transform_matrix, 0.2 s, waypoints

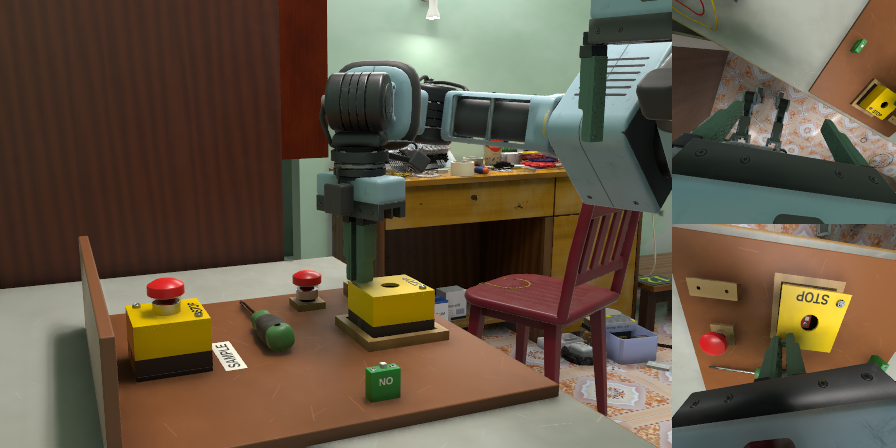R 387 -425 88, 0 0 -100, -7 100 0, 8. L 359 -69 275, 0 0 -100, 0 -100 0, 110. Base. Camera 936 244 312, -60 -78 -19, -79 61 -1
right matrix: -0.998 -0.068 0.000 0.387 -0.068 0.998 -0.002 -0.425 0.000 -0.002 -1.000 0.088; gripper: 0.008
left matrix: 1.000 0.000 0.000 0.359 0.000 -1.000 0.000 -0.069 0.000 0.000 -1.000 0.275; gripper: 0.110
base: 0.000 0.000 0.000

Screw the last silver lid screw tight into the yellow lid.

right matrix: -0.916 0.401 -0.001 0.387 0.401 0.916 -0.002 -0.426 0.000 -0.002 -1.000 0.087; gripper: 0.000
